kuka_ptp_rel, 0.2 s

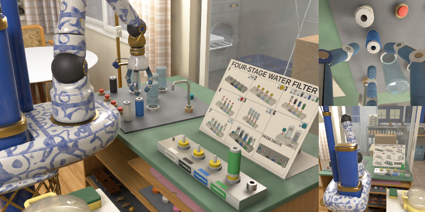R joints -51 19 -33 128 17 37 -43, 384 129 133, 0 0 -100, 67 74 0, 48, tips 0 -32 146, 28 16 146, -27 16 147. Torso joints 534. Base. Camera -338 -1121 659, 51 77 -38, 83 -55 -1

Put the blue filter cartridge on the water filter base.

PTP_REL {A1 2.42, A2 3.54, A3 2.69, A4 -0.11, A5 3.30, A6 -2.83, A7 -2.58}
GRIP(47.5)
